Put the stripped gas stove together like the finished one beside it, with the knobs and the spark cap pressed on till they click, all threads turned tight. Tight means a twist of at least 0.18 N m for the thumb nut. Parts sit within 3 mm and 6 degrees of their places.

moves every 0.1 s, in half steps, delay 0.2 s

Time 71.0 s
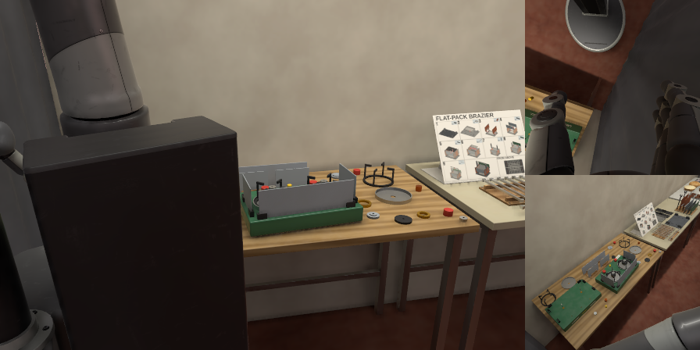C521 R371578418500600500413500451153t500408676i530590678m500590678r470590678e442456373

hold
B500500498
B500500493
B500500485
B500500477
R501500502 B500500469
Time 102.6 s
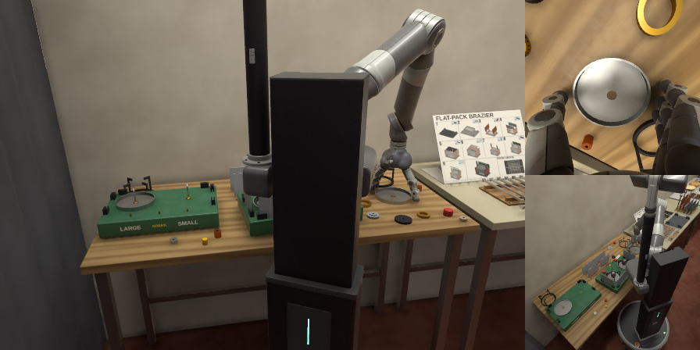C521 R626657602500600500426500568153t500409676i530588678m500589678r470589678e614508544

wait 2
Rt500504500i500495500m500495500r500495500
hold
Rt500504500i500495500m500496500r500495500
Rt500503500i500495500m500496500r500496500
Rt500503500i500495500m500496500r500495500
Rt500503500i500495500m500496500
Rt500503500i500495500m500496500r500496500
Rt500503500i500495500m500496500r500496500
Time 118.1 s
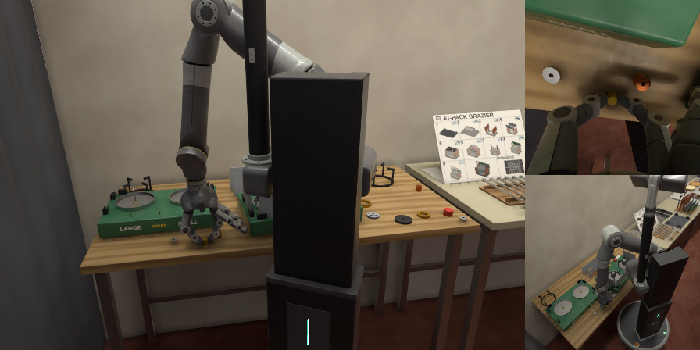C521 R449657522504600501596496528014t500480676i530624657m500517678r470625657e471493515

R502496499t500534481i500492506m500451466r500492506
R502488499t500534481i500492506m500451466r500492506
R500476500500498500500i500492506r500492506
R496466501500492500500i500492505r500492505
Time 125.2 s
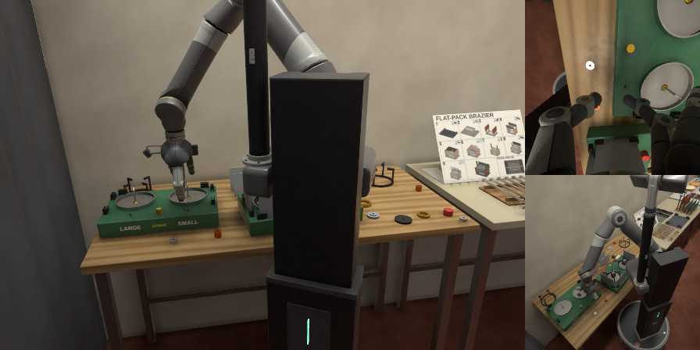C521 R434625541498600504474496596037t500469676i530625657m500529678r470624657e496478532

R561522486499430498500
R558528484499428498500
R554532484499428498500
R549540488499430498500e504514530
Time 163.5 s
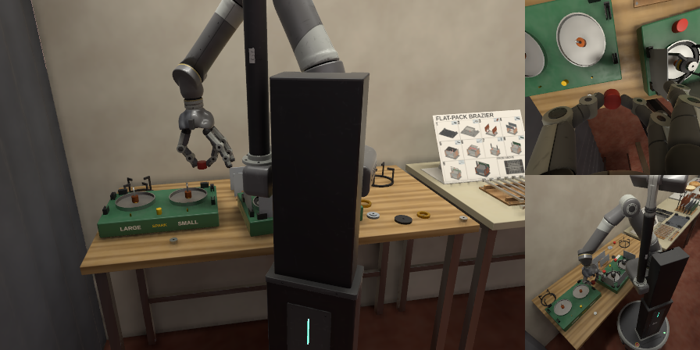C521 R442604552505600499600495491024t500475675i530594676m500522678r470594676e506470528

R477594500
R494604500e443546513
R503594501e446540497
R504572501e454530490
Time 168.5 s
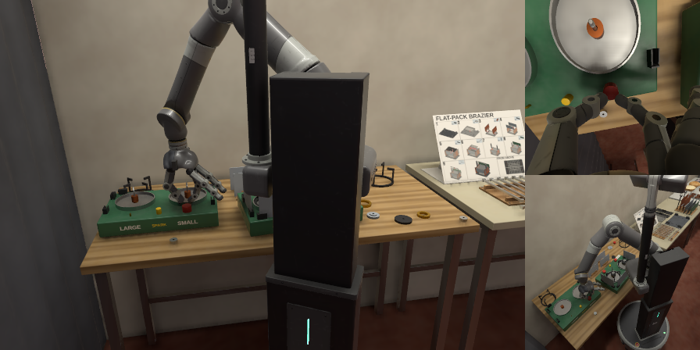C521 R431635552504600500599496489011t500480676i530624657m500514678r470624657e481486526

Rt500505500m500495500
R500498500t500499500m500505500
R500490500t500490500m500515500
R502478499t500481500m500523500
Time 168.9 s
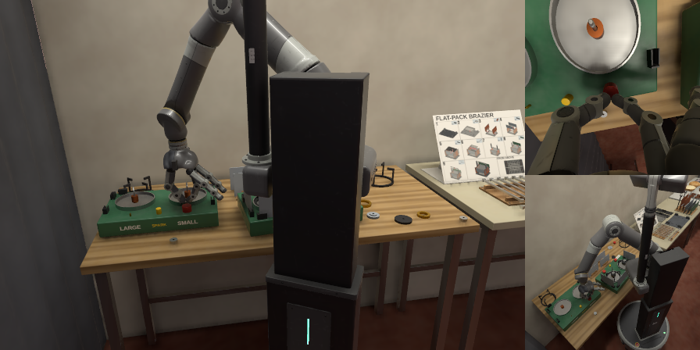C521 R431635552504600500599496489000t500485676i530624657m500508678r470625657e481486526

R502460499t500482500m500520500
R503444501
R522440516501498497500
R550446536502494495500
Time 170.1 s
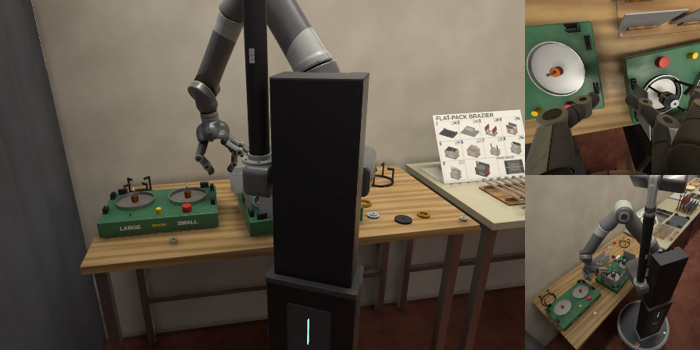C521 R462616573512599507599488499045t500465676i530624657m500533678r470625657e501472525

R584496560506492492500
R585498557506492494500e527496518
R586500559508492493500
R586500559508492493500
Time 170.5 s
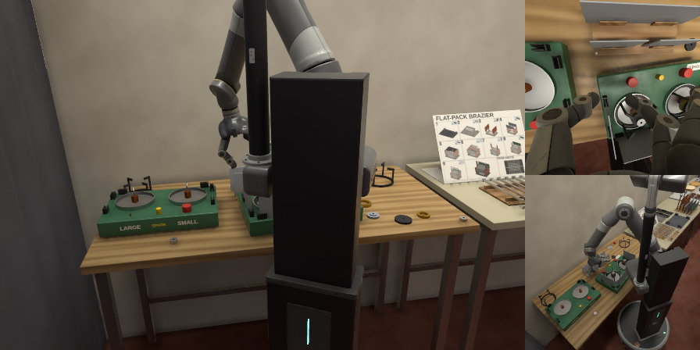C521 R481615586516598512598483505045t500465676i530624657m500533678r470625657e506470528

R583502558506492494500
R583502558506492494500
R586502559508492493500
R586502559508492493500
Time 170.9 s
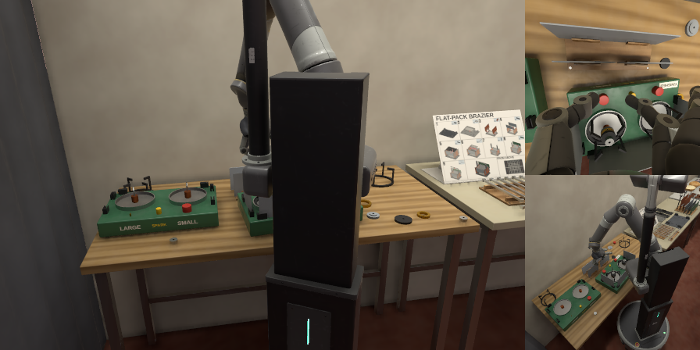C521 R503616601520596519597478512045t500465676i530624657m500533678r470625657e513470534

R585504557506492494500
R585506557507492496500
R583506558509492495500
R586506559509492495500
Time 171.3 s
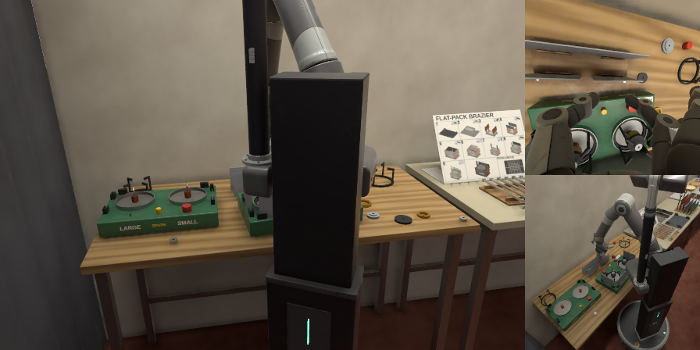C521 R520616612522595524595474516045t500465676i530624657m500533678r470625657e516471538

R583510558509492495500
R586510559509492495500
R585510557509492495500
R585512557509492495500
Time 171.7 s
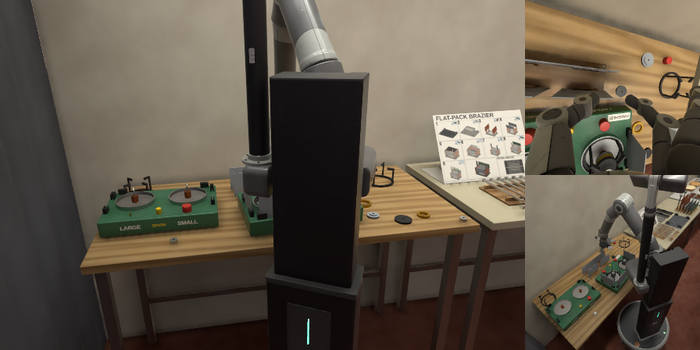C521 R538618625524592530593469520045t500465676i530624657m500533678r470625657e520474545

R583514558509492495500
R583514558509492495500
R583516558509492495500
R585518557509492497500
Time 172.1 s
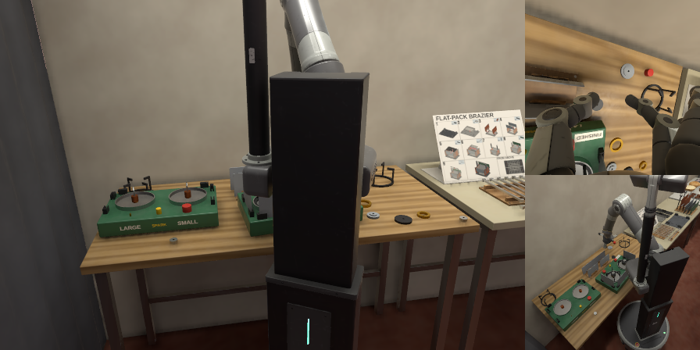C521 R560621640525589538590464525045t500465676i530624657m500533678r470625657e528481557

R585522557509492497500
R583524558509492497500
R581528557509492497500
R580532555509492497500
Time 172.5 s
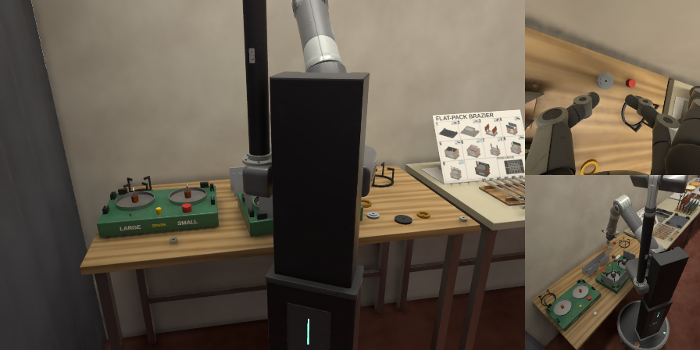C521 R576625651525586544587460528045t500465676i530624657m500533678r470625657e536486564

R578540554509490497500
R573546553509490497500
R562552544509492497500e519568542
R545556533509492497500e495570540
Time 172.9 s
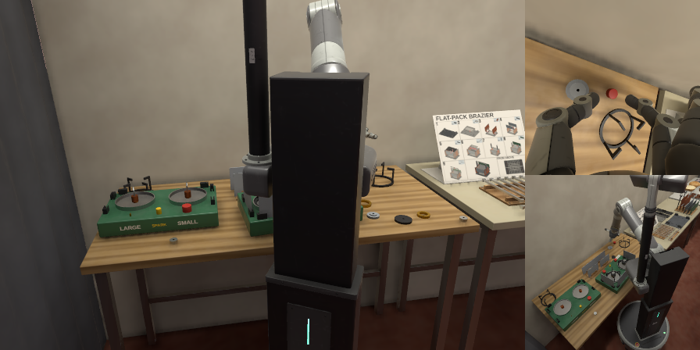C521 R594633664524583550584456532045t500465676i530624657m500533678r470625657e549497573

R525548519509492497500e481558532
R511534509508494497500e474544524
R501518502e477526514
R496508501e487512506
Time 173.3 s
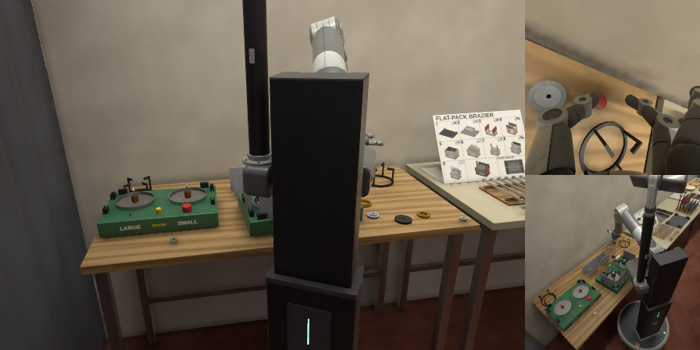C521 R603644670523579557581452534045t500465676i530624657m500533678r470625657e552510581

R498502501e492504503
Re496502501
hold
hold
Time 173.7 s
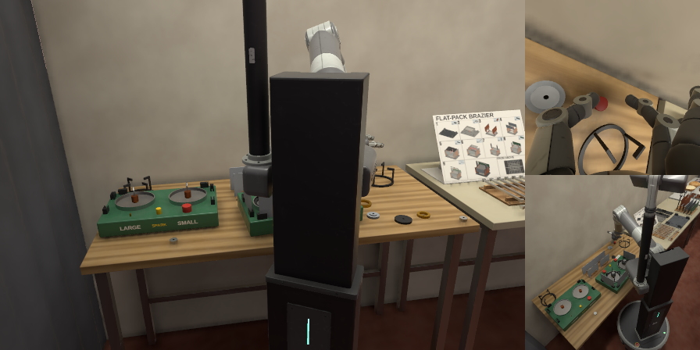C521 R603646670523579557581452534045t500465676i530624657m500533678r470625657e549514582

R498510501
R497526499
R500534500
R500534500
R500526500
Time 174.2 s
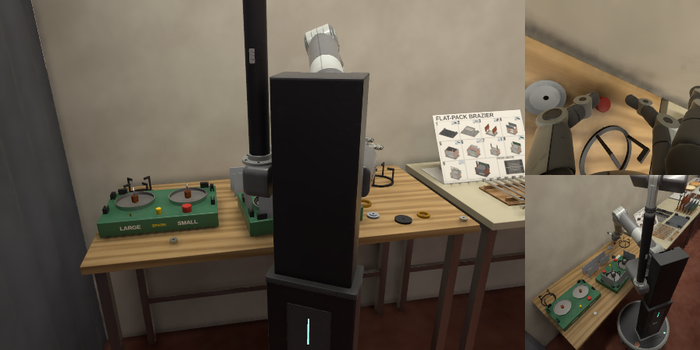C521 R603650670523579557581452534045t500465676i530624657m500533678r470625657e549516583

R499518498
R504506501
R513506500
R521506499t500498501
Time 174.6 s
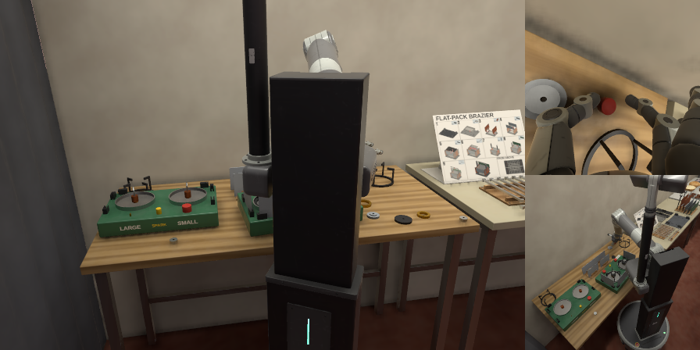C521 R603654670523579558581452534043t500466675i530624657m500533678r470625657e548521585

R528504497
R533504497t500497501
R534504499
R529506498t500496501
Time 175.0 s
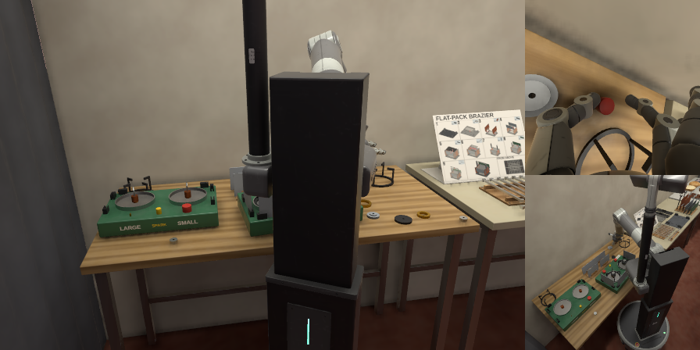C521 R607654670522579558581452534043t500466675i530624657m500533678r470625657e552521585

R525506498
R512504498
R502502499t500496501
R497502499
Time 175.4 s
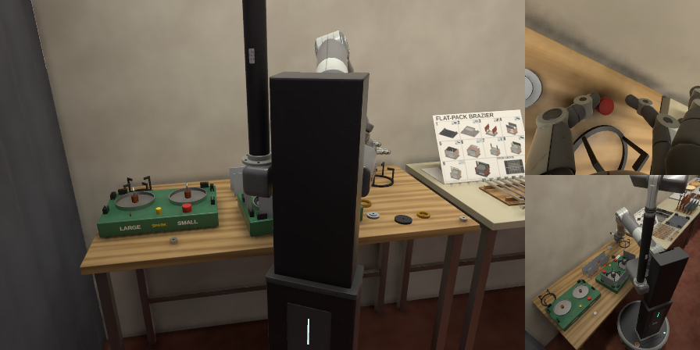C521 R612654670522579558581452534044t500466676i530624657m500533678r470625657e558521584

Rt500496501
hold
Rt500496501
R499502498
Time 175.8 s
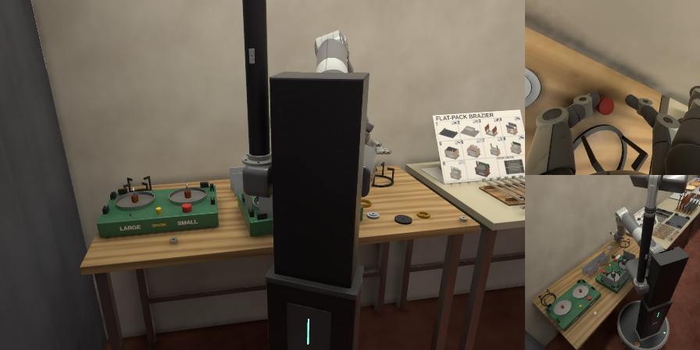C521 R612654670523578558581452534045t500465676i530624657m500533678r470625657e557521584

R499482496t500496501
R501454491
R503438484t500499500
R504444475t500502500e499448477
R504456475496492501500t500503499
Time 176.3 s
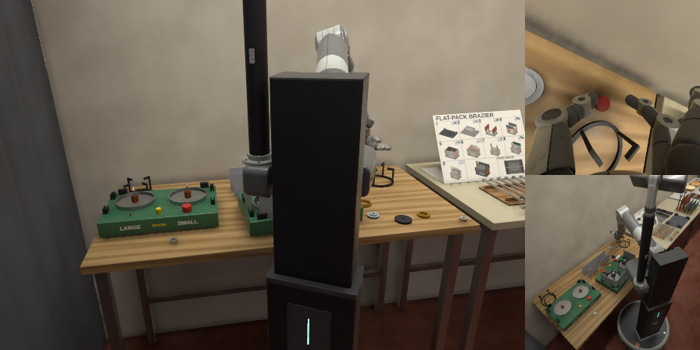C521 R612647669523578558581452534048t500462677i530624657m500533678r470625657e558517583

R502464476492484503500
R506466475491482503500
R506476479491484503500e580466456
R502484489492486503500
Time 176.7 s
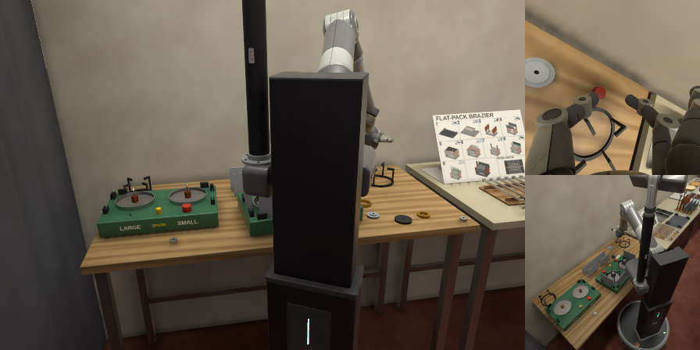C521 R613638663518581556578454541045t500464676i530624657m500533678r470625657e563505576

R502488495494486500500
R506488494494486500500e515492488
R502492489492488501500e501496496
R501494489492488501500e486498503
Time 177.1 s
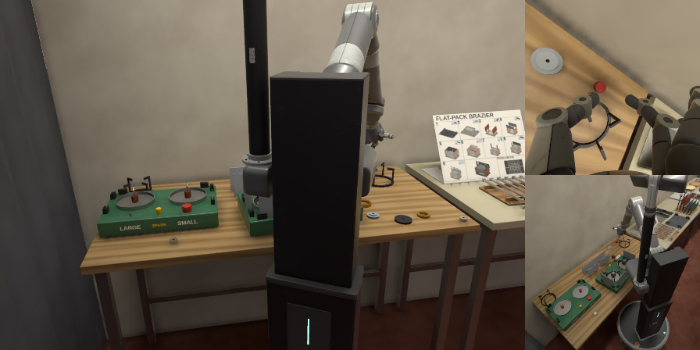C521 R614634661512584554574456552045t500465676i530624657m500533678r470625657e576500569

R501494491492486503500e479498507
R501490491494488502500e481498506
R501492491494488500500e485498505
R504486486487476498500
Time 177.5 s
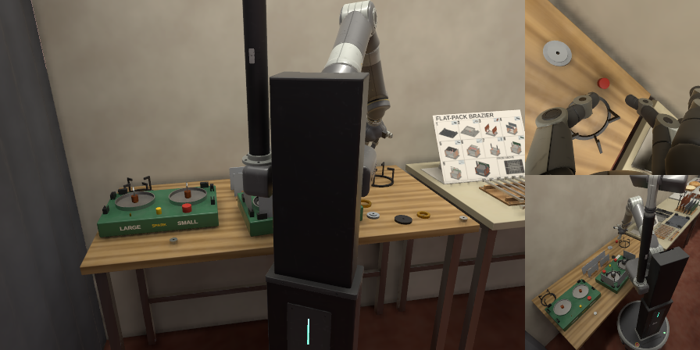C521 R614632658506587550569460561045t500465676i530624657m500533678r470625657e574499569

R505476477476456498500
R507472470466438495500
R508472468463428490500
R507476472465424484500
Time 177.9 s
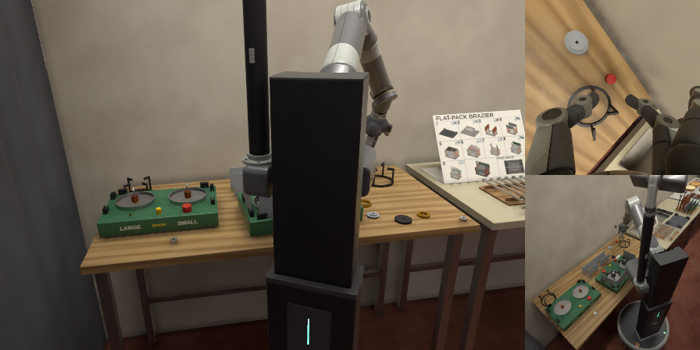C521 R614629654496592538550469581045t500465676i530624657m500533678r470625657e570499570

R506480479468420481500e493522515
R501486485475418481500e494518513
R500492494486420484500e496510508
R498498501492420490500e505508502
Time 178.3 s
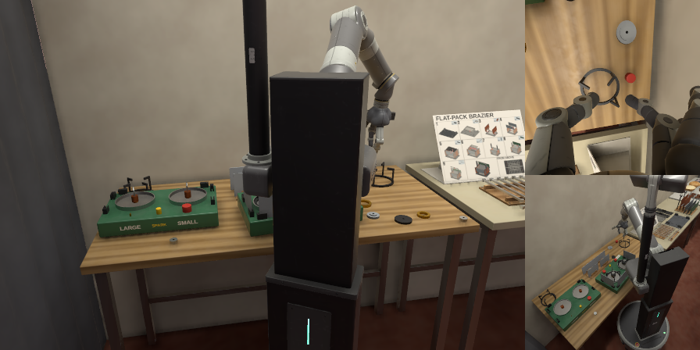C521 R616624648494599510492490599045t500465676i530624657m500533678r470625657e568503574

R498500507496422495500
R499506515499424498500e503518509
R498512524500426500500
R494514532500428500500
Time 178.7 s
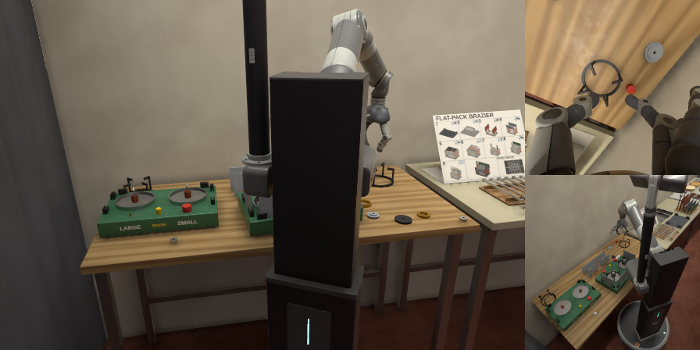C521 R616623648498600502436497577045t500465676i530624657m500533678r470625657e569505575

R496520533500430500500e506542519
R496524537503434501500e505548521
R493528541503438501500e511554520
R493532541502442499500e507560521
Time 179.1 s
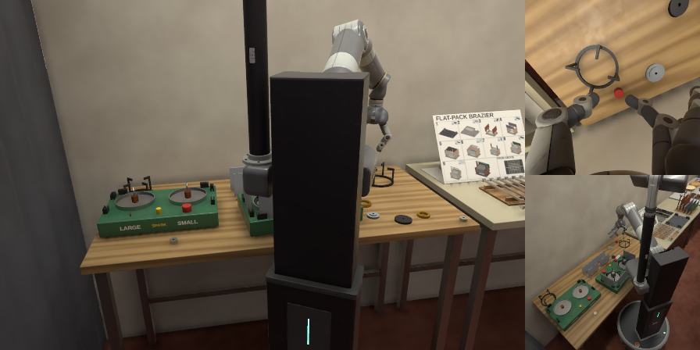C521 R615627655497600500405497531045t500465676i530624657m500533678r470625657e571513578

R496536537500448500500e502566518
R495540534500458500500e508566516
R495544527502474499500
R497548522502488499500
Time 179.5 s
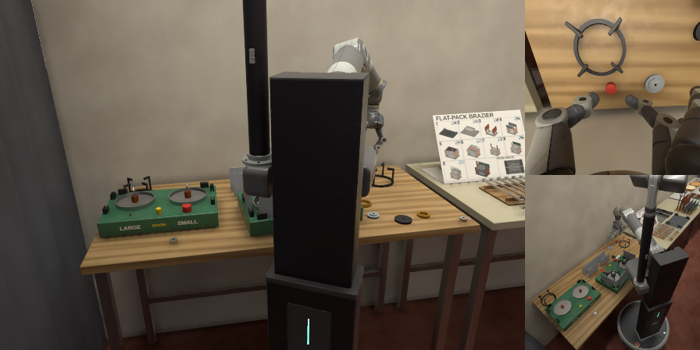C521 R613636664496600499401496485045t500465676i530624657m500533678r470625657e573531584

R499552515
R499548509
R499526504
hold
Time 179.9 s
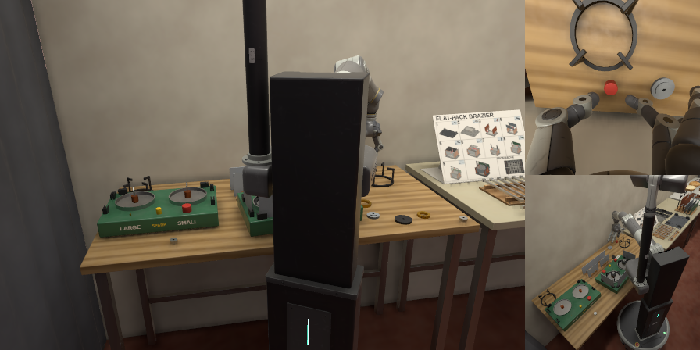C521 R613645668496600499402496480045t500465676i530624657m500533678r470625657e574541585

hold
hold
R502510499
R501520497
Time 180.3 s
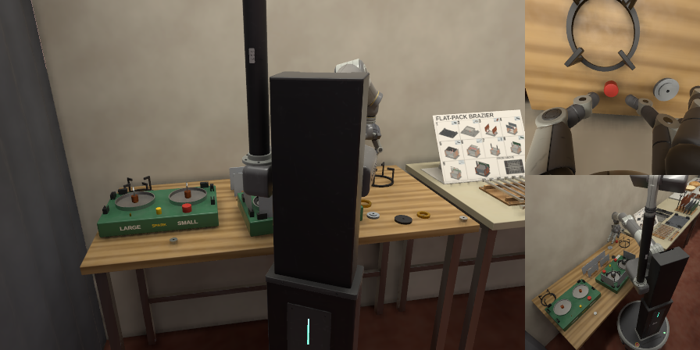C521 R613647668497600499402496480045t500465676i530624657m500533678r470625657e574544585

R501526497
R500526500
R500526500
R500522500
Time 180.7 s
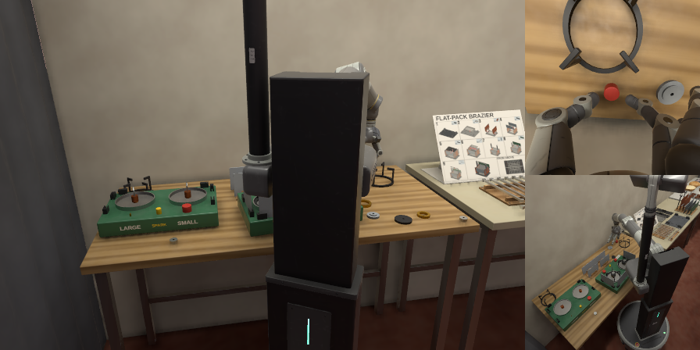C521 R613652668496600499402496480045t500465676i530624657m500533678r470625657e575547586

R500520500
R500516500
R502508499
hold
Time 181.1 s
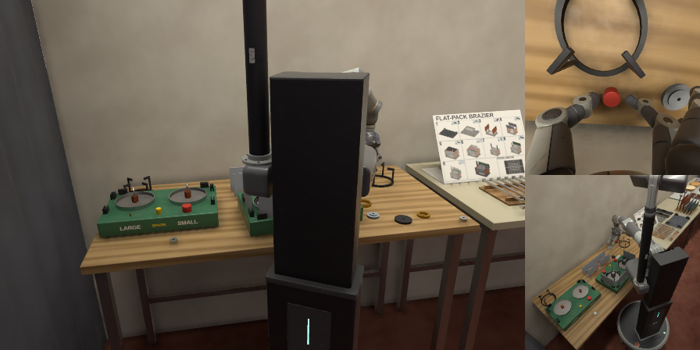C521 R613656668496600499402496480045t500465676i530624657m500533678r470625657e575551586

R500500500
hold
Rt500504500m500495500
Rt500505500
R500500500m500495500
